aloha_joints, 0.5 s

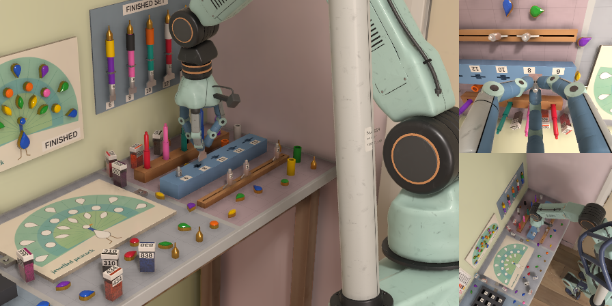R joints -14 22 100 -10 49 -56, 466 102 103, 2 -8 -100, 23 97 -7, 7, tips 0 -12 146, 10 6 146, -10 5 146. Torso joints 209. Camera -739 886 733, 74 -53 -41, -57 -82 2
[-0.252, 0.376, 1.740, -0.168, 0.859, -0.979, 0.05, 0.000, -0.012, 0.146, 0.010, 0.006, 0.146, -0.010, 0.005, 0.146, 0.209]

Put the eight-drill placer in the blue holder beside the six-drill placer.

[-0.241, 0.460, 1.650, -0.211, 0.862, -0.963, 0.00, 0.000, -0.002, 0.142, -0.003, -0.001, 0.139, 0.001, -0.001, 0.139, 0.209]
